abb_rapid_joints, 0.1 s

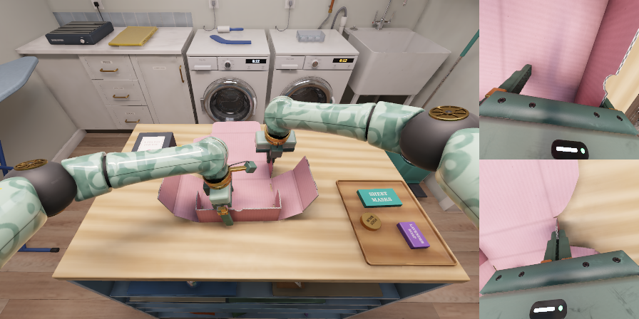R joints 88 14 -106 63 103 -76 73, 598 -103 56, 20 0 -98, 2 -100 1, 2. L joints 71 20 -89 88 96 -86 4, 451 30 16, 0 -18 -98, -100 -1 0, 102. Torso joints 378. Base. Head 0 47. Camera 130 0 554, 68 0 -73, 0 -100 0
T_ROB_R: MoveAbsJ [88.2,14.2,-106.2,63.2,103.3,-75.5,73.1], vmax, fine, tool0;
T_ROB_R: g_MoveTo 2.3;
T_ROB_L: MoveAbsJ [70.9,20.2,-89.3,88.2,96.2,-85.9,4.4], vmax, fine, tool0;
T_ROB_L: g_MoveTo 101.7;
Set_torso [377.5];
Set_base [0.0,0.0,0.0];
Set_head [-0.1,47.0];

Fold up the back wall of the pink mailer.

T_ROB_R: MoveAbsJ [91.6,20.7,-112.7,84.7,78.7,-68.2,95.9], vmax, fine, tool0;
T_ROB_R: g_MoveTo 0.0;
T_ROB_L: MoveAbsJ [70.2,19.6,-89.2,85.9,97.8,-86.0,2.6], vmax, fine, tool0;
Set_base [0.1,0.0,0.0];
